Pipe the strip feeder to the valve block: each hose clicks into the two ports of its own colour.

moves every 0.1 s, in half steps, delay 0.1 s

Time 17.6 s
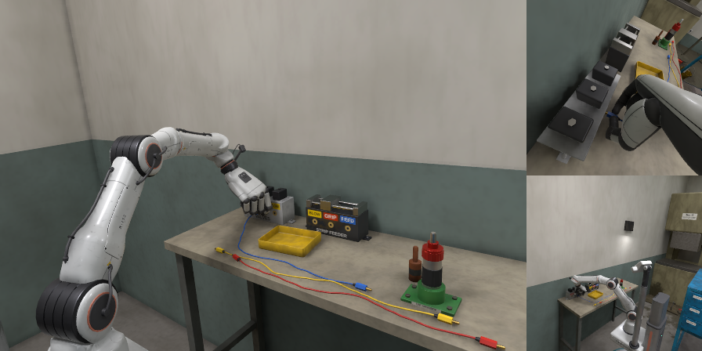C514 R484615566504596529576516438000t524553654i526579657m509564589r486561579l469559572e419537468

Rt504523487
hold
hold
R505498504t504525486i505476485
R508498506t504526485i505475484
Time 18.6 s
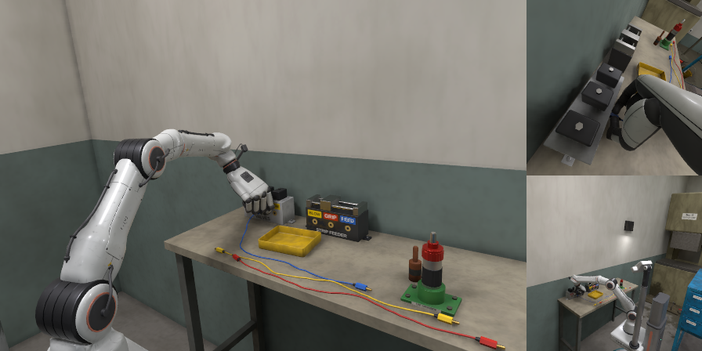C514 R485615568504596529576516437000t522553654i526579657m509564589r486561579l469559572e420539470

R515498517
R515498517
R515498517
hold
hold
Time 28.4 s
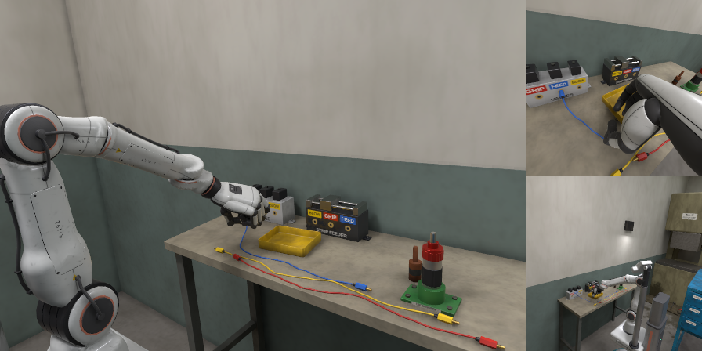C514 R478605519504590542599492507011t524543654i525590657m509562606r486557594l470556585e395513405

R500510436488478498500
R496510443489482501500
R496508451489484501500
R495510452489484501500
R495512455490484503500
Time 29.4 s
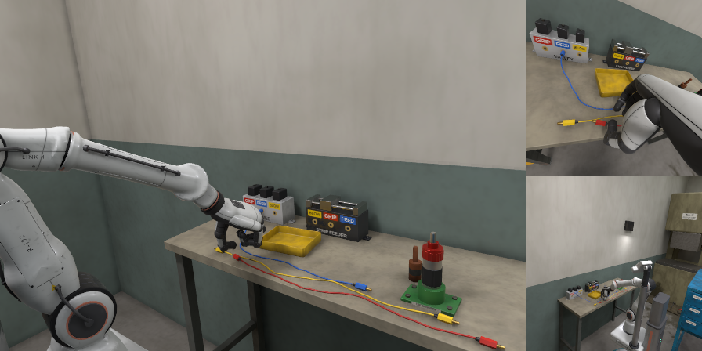C514 R474612491491596526592498539011t524543654i525590657m509562606r486557594l470556585e379516393

R496510492
R500504497
hold
hold
R493510515t500502500i500499500
R485522529498498499500t500503500i500497499m500500499r500500499l500500499
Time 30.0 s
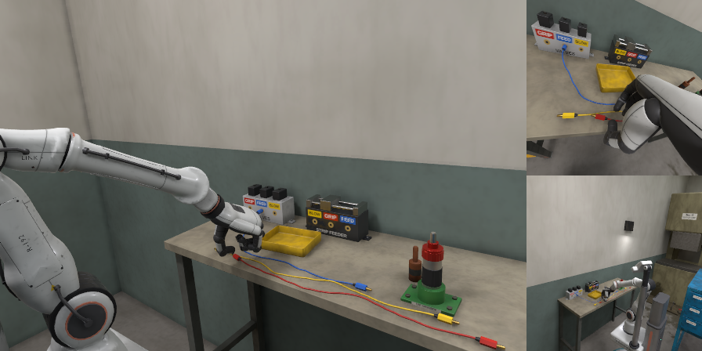C514 R473614489489597524591500541011t524543654i525590657m509562606r486557594l470556585e379516393

R483534528t500501501i500499500m501500500r499500500l500499500
R489538517t501503499i501496498m500500499r500500498l500500499
R495534506t500499500i500500501m500500501r500501500l500500501
R499522502t500499500i500501500
Rr500500501
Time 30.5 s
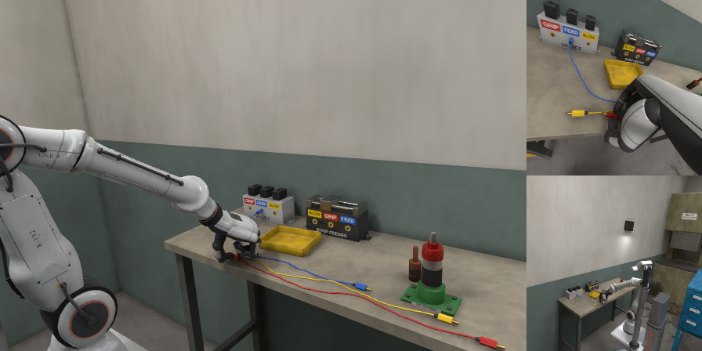C514 R470623495489597523591500542007t525546654i525587656m509562605r486557593l470555584e385515396

hold
Ri499502502
R501504498
hold
Rt500503500i500499502
Rt500505500i500497501
Rt500505500i500496501
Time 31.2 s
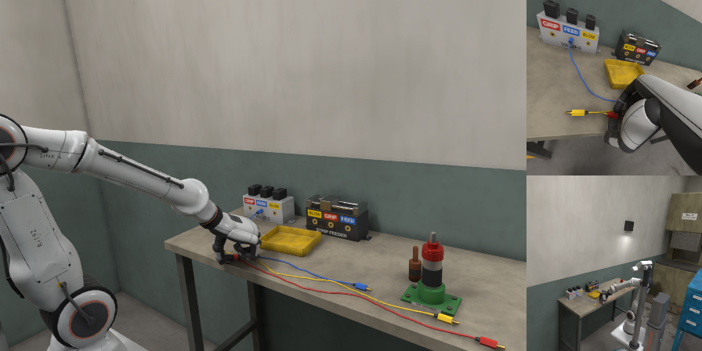C514 R471623495490597523591499542006t525546654i525586656m509562606r486557594l470555585e385515397

Rt500504500i500496500
Rt500503500i500501500
Ri500501500
Rt500503500
Rt500503500
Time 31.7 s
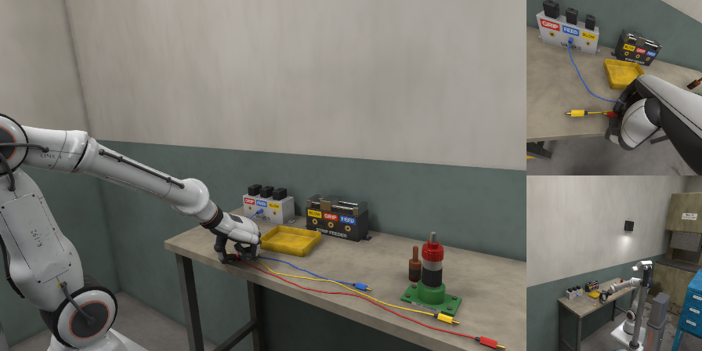C514 R471623495490597523591499542001t525552655i525586656m509562606r486557594l470555585e385515397

Rt500503500
Rt500503500i500501501
Rt500502498i500497499m500500499r500500499l501500499
Rm500500497r500500498l501500498
R498502499r500500497l500501497
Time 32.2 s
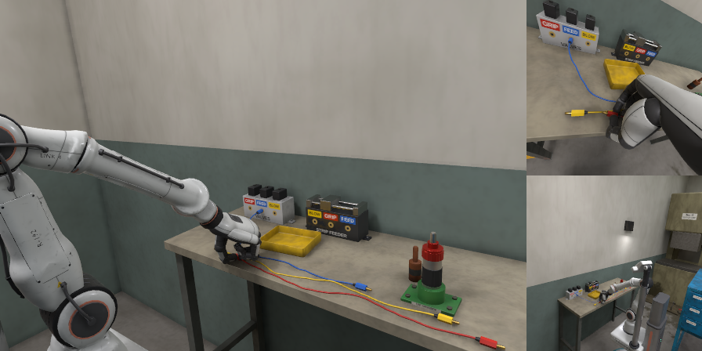C514 R471623495490597523591499542000t525555654i525586656m509562605r486557593l470555585e385515397

R499490502498502503500t500502499i500496499m500500497r500501497l500501497
R498476509498504503500t500503499m500500497r500501497
R501464524495508503500m500500497l500500498
R500460541492514507500t501504498i501496498r499500498
R500460564490522510500t501505498i501495498m500500498
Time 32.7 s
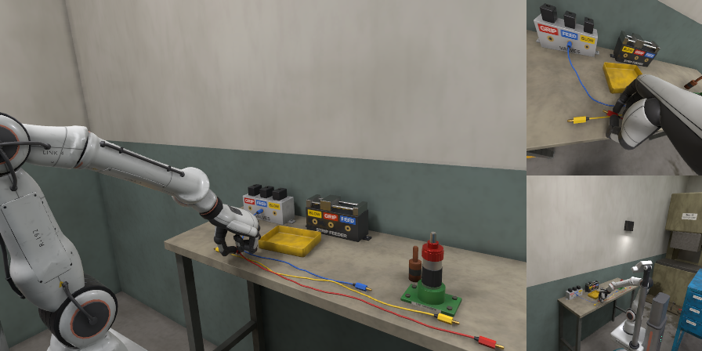C514 R470618499488597521593503537000t525555654i525584656m509562600r486558589l470556581e386515397

R497462584487530510500l501500499
R494466605487540507500t500506498i501494498r500501499
R491472618488546506500i501493497m500500499r500501498l501500499
R487480620490548503500t500507497i501492497
R485488616494548501500t500508496i501491496m500500499l500501499
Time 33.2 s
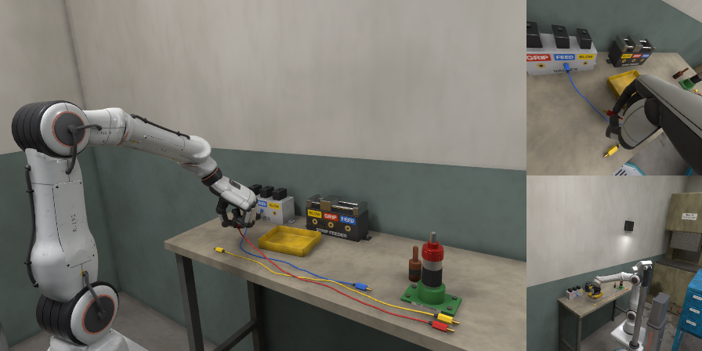C514 R469609525487598515599513501000t525556654i526583656m509562598r486558587l470556579e402513416

R485496613498548499500t501509496m500500499l500501499
R485504608502548497500t501510496i502490495m500500499r500501499
R485512603507548498500
R487518597511548499500t501511495i502489494m500500499r500500499l501500499
R493524586514542498500
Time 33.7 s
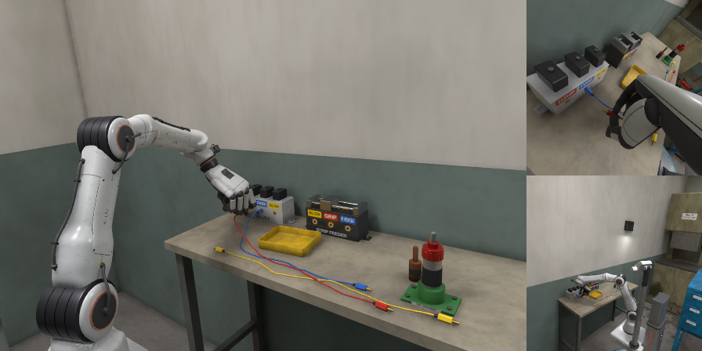C514 R466609555497598520589512456000t525556654i526583656m509562597r486559586l469557578e410523451

R501528572514534498500t501512494i503487494m500501498r500500498l501500499
R512524553511522499500
R515518535507510501500t501513493i502486493l500500499
R512506517
Rt501514493i502485492m500500499r500501499l500500499
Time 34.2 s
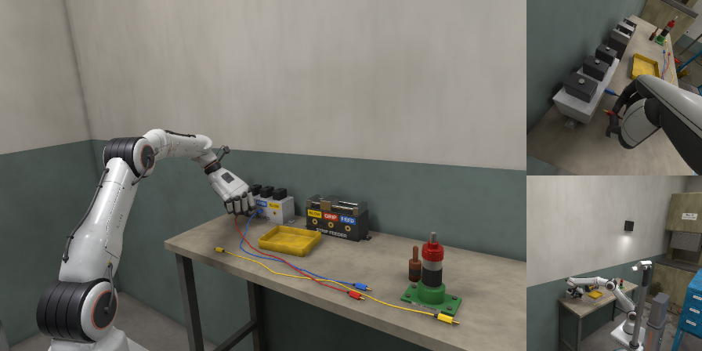C514 R469616572504596528576515437000t525556654i525583657m509563595r486559584l469557576e413538471

Rt501515492
hold
R501500498t502516491i504484491m500500499r499501499l501501499
R503498502503500500500
R504496508t502517491i503483490m500500498r500500499
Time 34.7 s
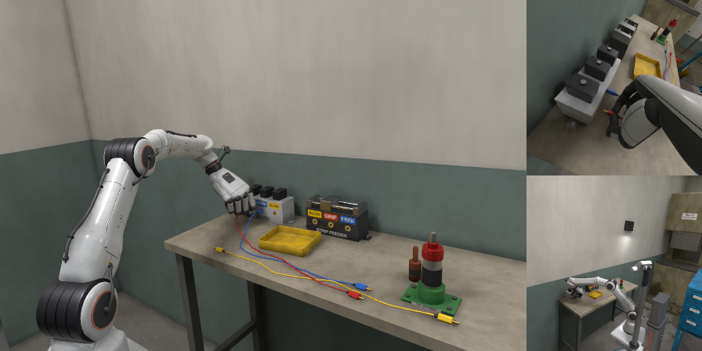C514 R469616572504596528577515438000t526557654i527583657m509563593r486560583l469558575e413538471

R505496509
R505498509t501518490i501482489r500500499l500500499
R505498507
R505496504t502519489i504481489m500500499r500501498
R506496502
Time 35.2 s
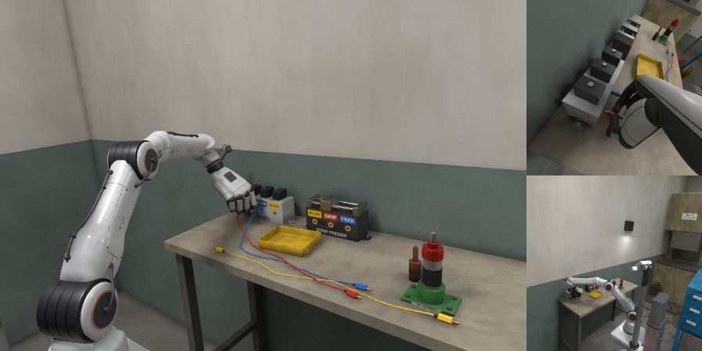C514 R470615575504596529577516438000t525557654i525583657m509563592r486560582l469558574e414540473

R504496501t502520488i504480488m500501499l501501499
R503496502
Rt502521488i502479487m500501499r499501499
R503490505503498500500t504521488i499478486l500500499
R502490504
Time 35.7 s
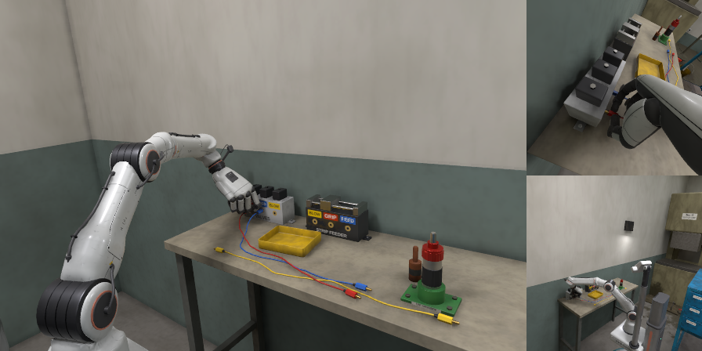C514 R471615576504596529576516437000t522558654i529583657m509564590r486561580l469559573e415542474

R502498501
hold
hold
hold
hold
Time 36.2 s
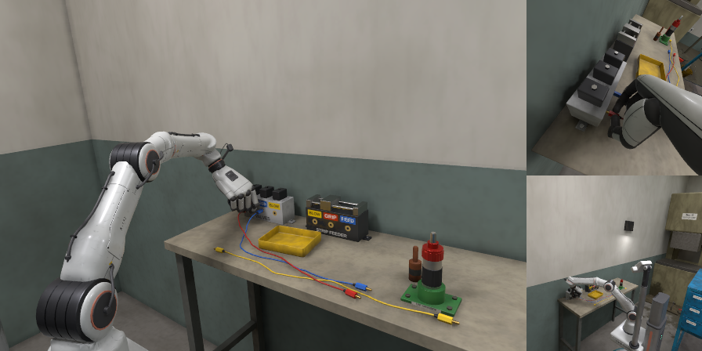C514 R471615577504595530577516438000t521557654i525583657m509564590r485561580l469559572e415542474

Rt508521487m500500499r500500499
hold
hold
R503498500
R506498502t505525484i505476484
R506498505i506475484
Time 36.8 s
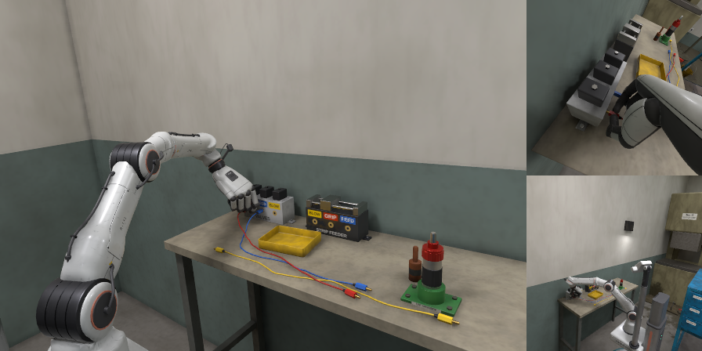C514 R471615577504595530577516438000t525557655i525583657m509564589r486561580l469559572e415542474

R509498507t505526483
R511498512
R511498512
R513498513t504526484
R514498514
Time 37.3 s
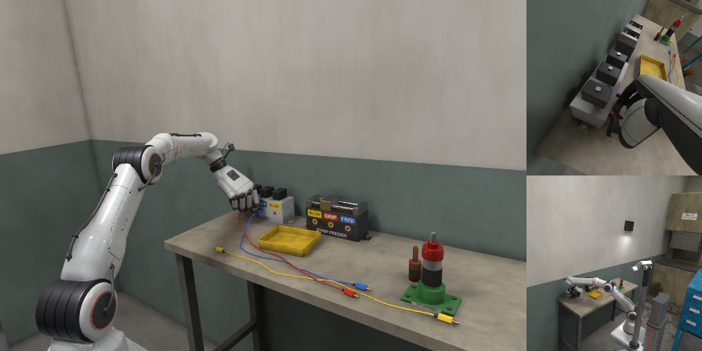C514 R472614578504595530576516438000t524557654i525583657m509564589r486561580l469559572e416544476

R514500514
R513500516
R513500516
hold
hold
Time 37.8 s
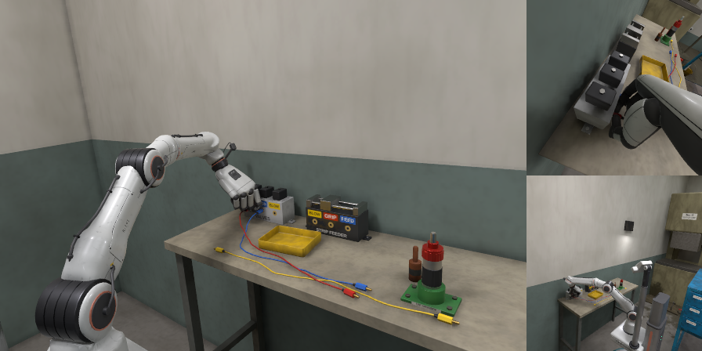C514 R474614580504595530576516437000t519558654i525584657m509564589r486561580l469559572e416547478

R503500502t507519489i504479488
R500500497t502507497i501492497
R501496498t499499500i498500500
R505492504i495502500
R499484494500496500500t499498500i499502500
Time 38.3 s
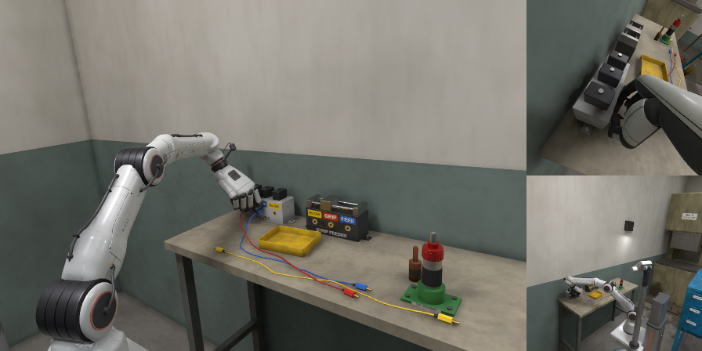C514 R474614579505595530576516437000t520557654i527584657m509564589r486561580l469559572e416545477

R496474486504494498500t499497500i499503500
R493466477507492495500t500492499i499505499m500499502r500499502l500499502
R495466468511488493500t503489500i499505499m500499508r500500505
R495470458515484491500t504491500i500502499m500499508r500498505l501497507
R495470448516480487500m499500509r501495506l501499504
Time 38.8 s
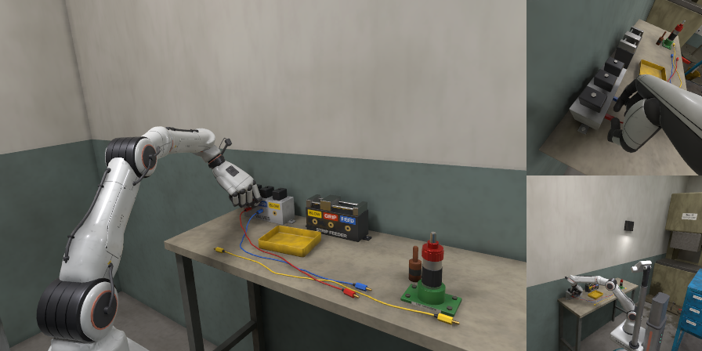C514 R473608576506593535581517443007t520549654i525590657m509563592r486560582l468558574e414536468

R494474437514474486500t502498501i500499500m499499508r500497506l502497505
R496478428512470484500m500499507r500498505l502498504
R496482418511468483500m500500503l501498504
R494486408508462481500m500500502r500500503l500500502
R492492397502458478500l500501502
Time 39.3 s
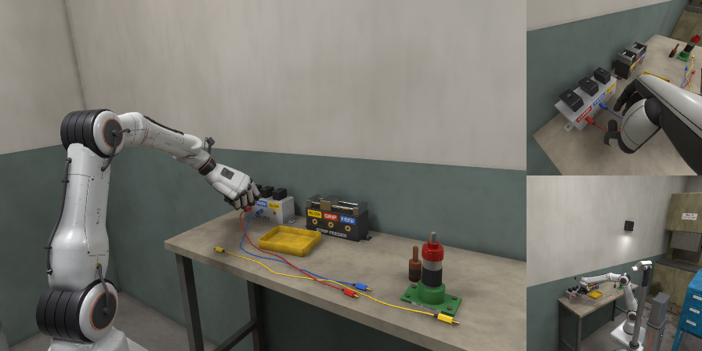C514 R471602559508587549594510468011t524543655i525590657m509562604r486556591l470554582e407517438

R490498390495456481500r500501502
R490502390491456483500l500501502
R490508397487458487500r500501501
R491512409485462490500
R492510427485468493500
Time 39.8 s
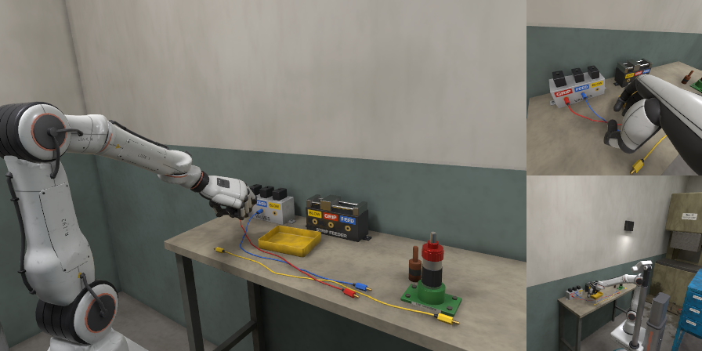C514 R468601531502588548599492510011t524543655i525590657m509561605r486557594l469556585e396513404

R493512438485472496500
R494512449487478500500
R494512457487480500500
R494512462487480500500
R496514463489482501500
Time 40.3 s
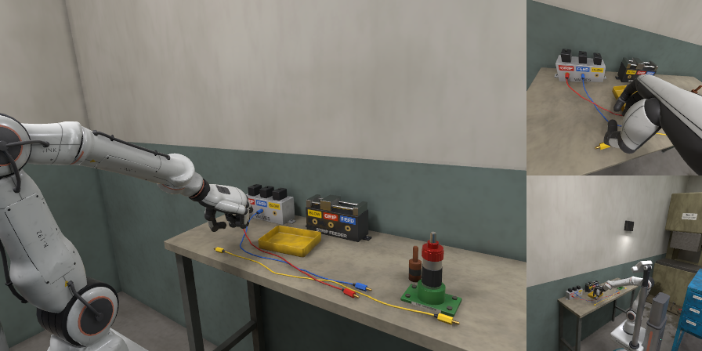C514 R465605514495593537593491536011t524543655i525590657m509561605r486557594l469556585e387515392

R493518464490482503500
R492520465490482503500
R494520472490484503500
R493522479490488503500
R493526487492492504500
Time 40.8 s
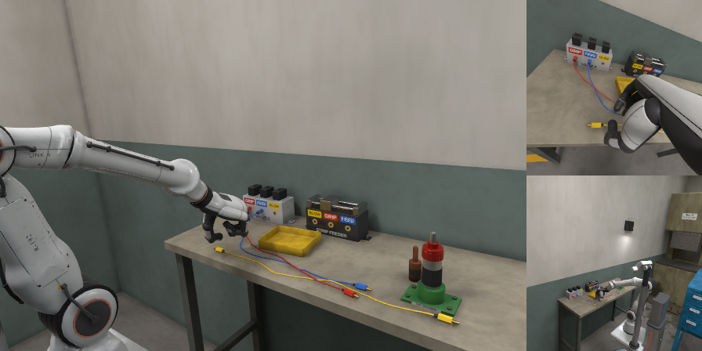C514 R462610504489596527586496551011t524543655i525590657m509561605r486557594l469556585e383516391

R495522493495494503500
R498512496
hold
hold
hold
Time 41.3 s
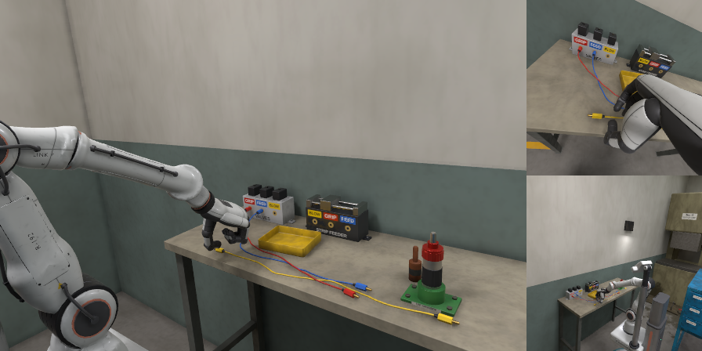C514 R461615502486596522583500555011t524543655i525590657m509561605r486557594l469556585e384516393

hold
hold
R500500500
hold
R500500500
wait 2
R490504513
R480510525
R478520528498498499500
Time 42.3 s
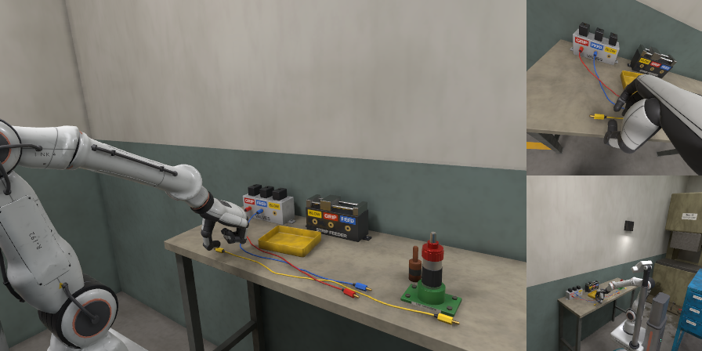C514 R460615504485596522583500555011t524543655i525590657m509561605r486557594l469556585e384515393

R479526527
R485530519500498500500
R493528509
R499522502
R498514499
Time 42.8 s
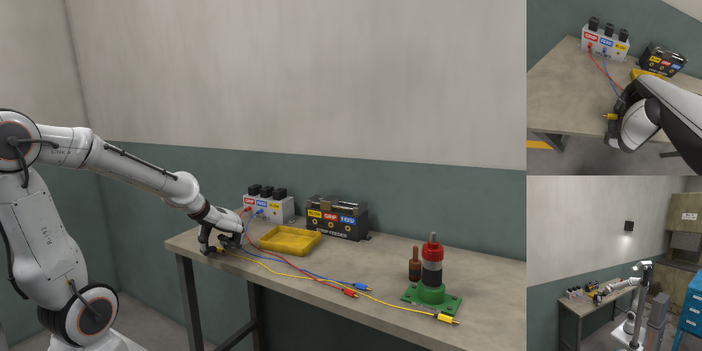C514 R456623510486597521583500556011t524543655i525590657m509561605r486557594l469556585e390514397

R501506498
hold
hold
Rt500502500i500497500
Rt500505500i500495500
hold
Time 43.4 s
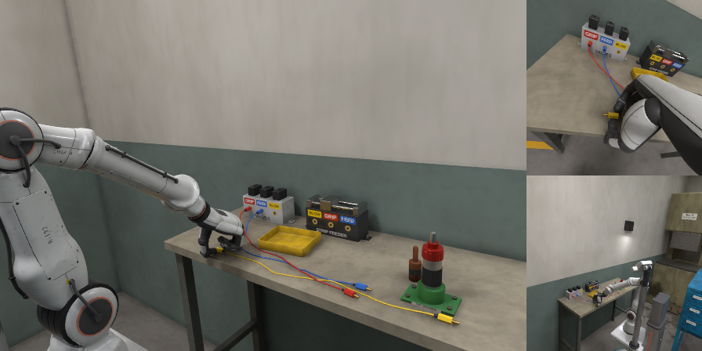C514 R456624510486597521583500556009t524544655i525589657m509561605r486557594l469556585e390514398

Ri501495500
Rt500502500i501495500
Rt500502500i501495500
Rt500503500i500495500
Rt500502499i500497499l501500499
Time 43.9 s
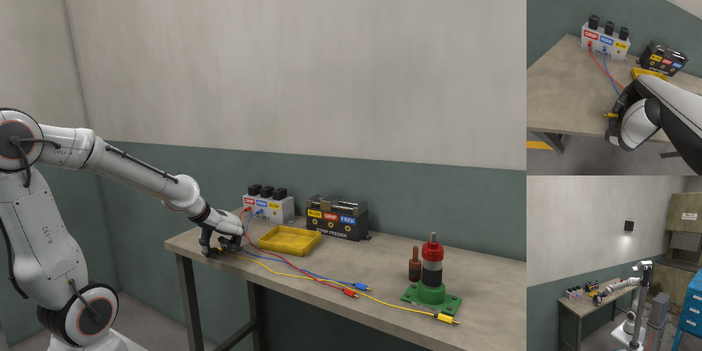C514 R456624510486597521583500556001t525549655i526582657m509561605r486557594l469556585e390514398

R500500500i500497498m500500498r500500498l501500498
R503486502499502502500t501504498i501496498m500500497r500500497l501500497
R507472508497506500500t500504499m500500497
R516464518495514503500m500500498r500501498
R528462530492524507500t500503499i500496499m500500498r500501498l500501498
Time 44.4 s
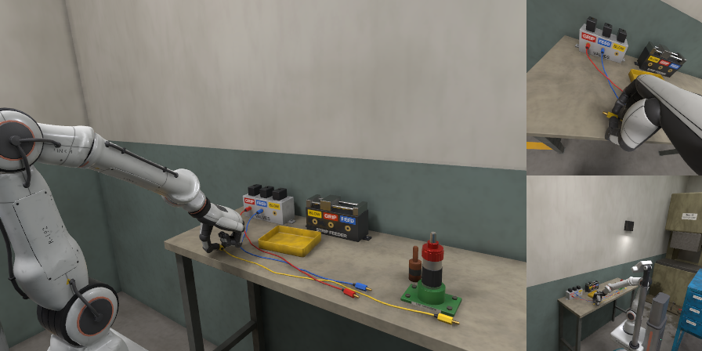C514 R457620511486597520585501553000t525551654i526580656m509562602r486557591l470556582e390514398

R542464546491534508500t500504498i500495498m500500498r499501497
R550468560489544507500t500505498i501494498m500500498
R552474567491550505500t500506498i501494497l500500499
R552480567492552504500t500507498i501493497m500500498r500500499
R550484565495552503500t500508497i501492496l501500499
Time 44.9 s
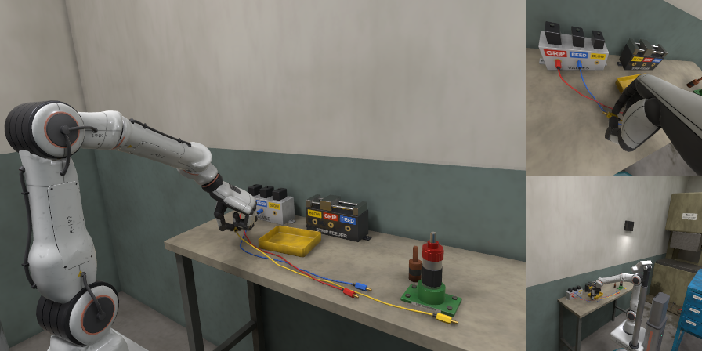C514 R469612525485597519598512517000t525552654i526579657m509562599r486558588l469557580e400513413

R547490563497552500500
R544494560498552499500t501508496i502491495r500501499
R539500557501552498500
R537504553504552498500t501510496i502490495m500501499r500501498l500500499
R537510547507550498500t501511495i502489494m500501498
